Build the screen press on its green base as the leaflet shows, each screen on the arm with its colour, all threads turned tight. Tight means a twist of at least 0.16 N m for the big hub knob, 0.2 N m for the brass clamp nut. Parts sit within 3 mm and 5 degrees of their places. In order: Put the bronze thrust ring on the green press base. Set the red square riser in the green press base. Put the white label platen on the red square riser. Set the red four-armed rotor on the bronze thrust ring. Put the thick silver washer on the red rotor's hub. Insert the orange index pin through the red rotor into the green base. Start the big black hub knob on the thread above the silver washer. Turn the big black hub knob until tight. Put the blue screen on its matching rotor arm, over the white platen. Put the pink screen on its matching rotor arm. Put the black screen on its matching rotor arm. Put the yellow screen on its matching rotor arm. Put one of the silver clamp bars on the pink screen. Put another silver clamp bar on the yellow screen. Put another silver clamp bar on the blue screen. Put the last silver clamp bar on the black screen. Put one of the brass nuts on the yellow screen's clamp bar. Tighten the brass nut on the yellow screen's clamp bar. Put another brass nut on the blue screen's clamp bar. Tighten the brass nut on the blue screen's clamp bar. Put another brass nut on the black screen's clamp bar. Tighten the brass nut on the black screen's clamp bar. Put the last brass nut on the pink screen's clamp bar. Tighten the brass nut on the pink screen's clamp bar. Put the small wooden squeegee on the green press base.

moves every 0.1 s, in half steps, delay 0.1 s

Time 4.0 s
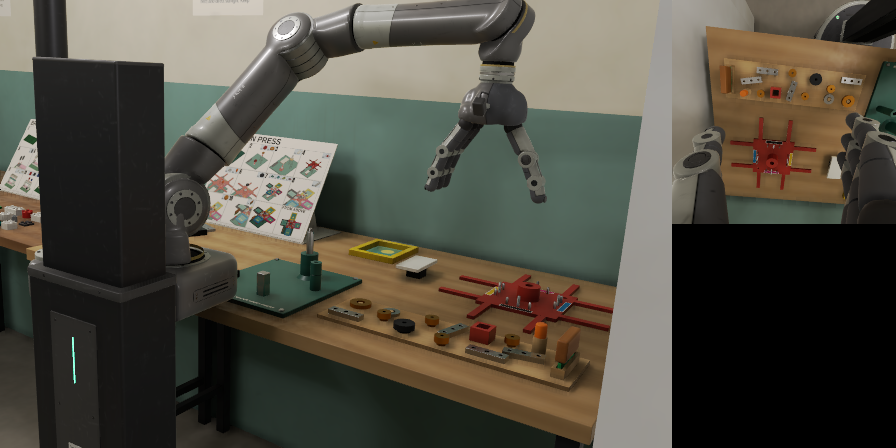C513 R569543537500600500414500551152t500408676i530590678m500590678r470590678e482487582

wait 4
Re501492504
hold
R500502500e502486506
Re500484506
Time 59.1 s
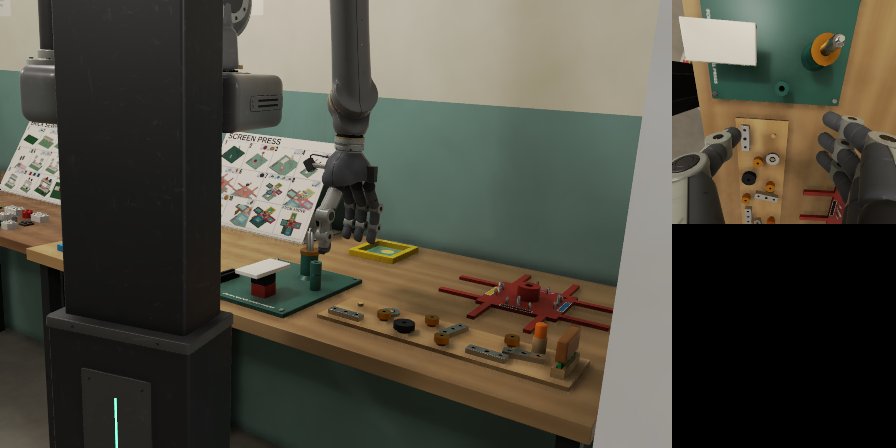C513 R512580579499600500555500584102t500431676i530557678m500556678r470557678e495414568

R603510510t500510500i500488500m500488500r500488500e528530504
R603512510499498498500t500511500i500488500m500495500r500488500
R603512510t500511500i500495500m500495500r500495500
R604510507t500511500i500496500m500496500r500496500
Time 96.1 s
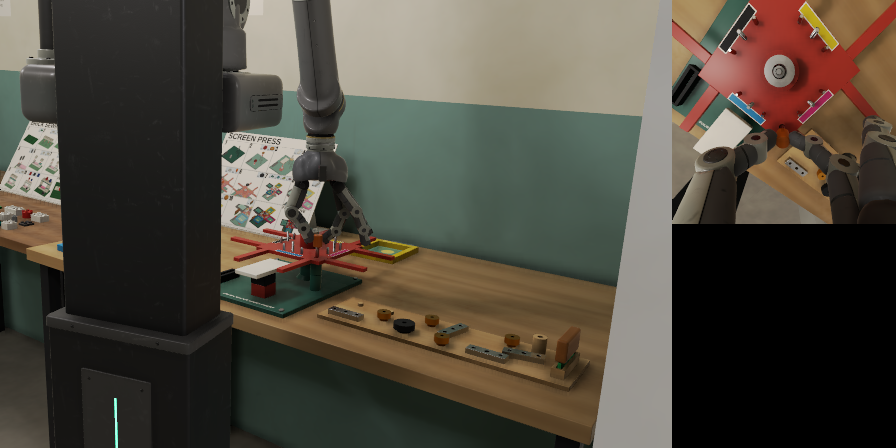C513 R496581586502600500599498511013t500479675i530608670m500515678r470594676e475415580

R500504500
R500508500
R500510500e516508499
R502510499
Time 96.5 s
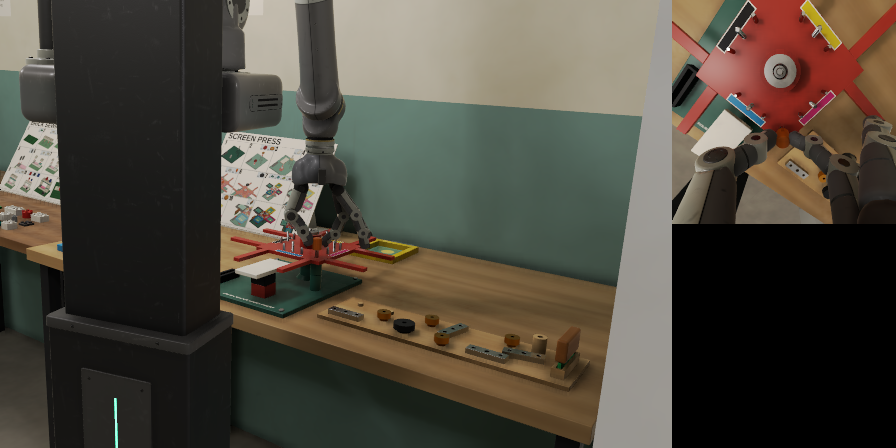C513 R496583586502600501599498511013t500479675i530608670m500515678r470594676e479416579

R501510502
R498510501e513510500
R498512499e495512510
R499512498e482514518
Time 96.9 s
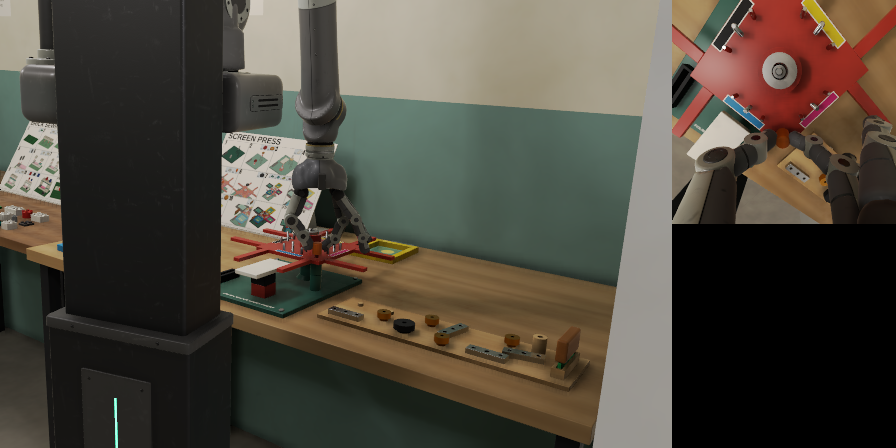C513 R496585586502600501599498511013t500479675i530608670m500515678r470594676e482418580

R501510502e478512519
R502506501e479510514
Re488504508
R500502500
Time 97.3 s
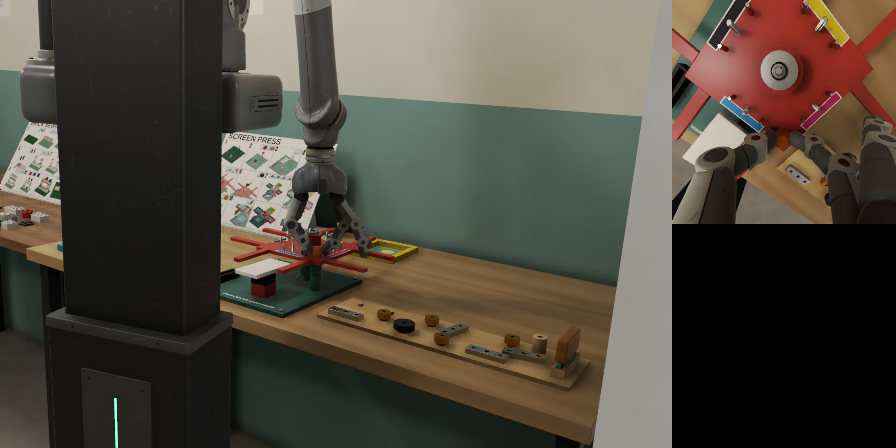C513 R496587586502600501599498511013t500479675i530608670m500515677r470594676e478421583

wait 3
Rt500509497m500486495
Rt500501500m500499500
Rt500499500m500501500
Rt500497500m500502500
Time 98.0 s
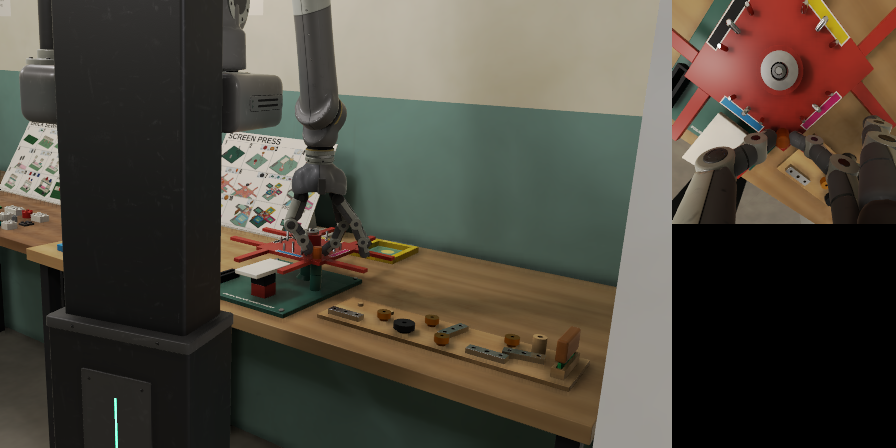C513 R496587586502600501599498511014t500479675i530608670m500516678r470594676e477421583

Rt500496500m500503500
hold
Ri500501499m500503500r500502499
Ri500508494m500504500r500515493
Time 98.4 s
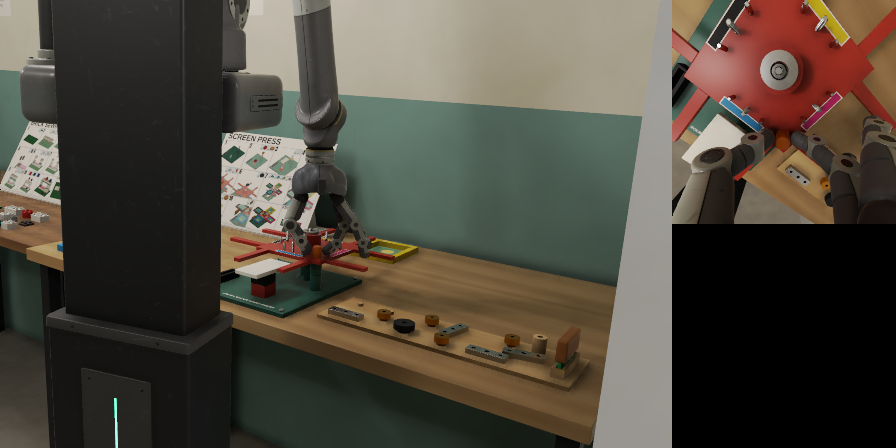C513 R496588587502600501599498511022t500475675i530608670m500520678r470594676e477421584

Ri500509493r500517491
Ri500511492r500519488
R500488500t500493501i500510492m500508500r500515489
R500468500t500488501m500512500r500512490e485470484
